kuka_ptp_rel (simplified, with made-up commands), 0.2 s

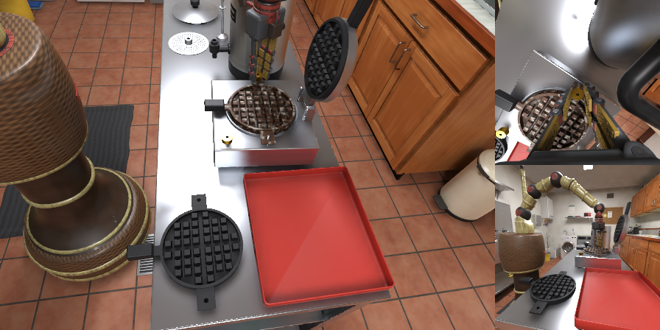R joints 17 37 24 69 0 50 53, 702 -204 926, 0 0 -100, 94 34 0, 26. Torso joints 261. Camera 361 -826 1445, 29 51 -81, 92 -39 8

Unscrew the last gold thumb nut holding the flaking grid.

PTP_REL {A1 0.03, A2 -0.24, A3 0.17, A4 0.20, A5 0.01, A6 -0.29, A7 -18.79}
GRIP(20.7)
